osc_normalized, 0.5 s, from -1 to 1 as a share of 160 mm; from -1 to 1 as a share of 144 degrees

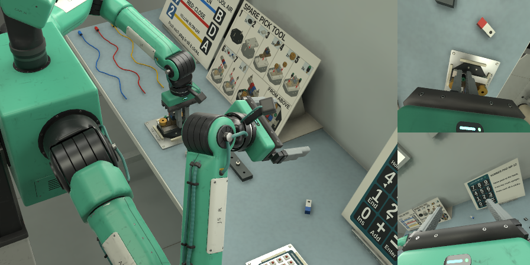R 435 -425 1360, 90 18 -40, 4 -94 -34, 110. L 486 183 922, 0 0 -100, -100 -7 0, 10. Base. Camera -122 -1189 2125, 33 69 -64, 89 -45 -2

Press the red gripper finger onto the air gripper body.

[-0.002, 0.001, 0.001, 0.000, 0.000, 0.000, -1.00, -0.003, -0.012, 0.067, 0.001, 0.001, 0.000, 0.54, 0.000, 0.000, 0.000]
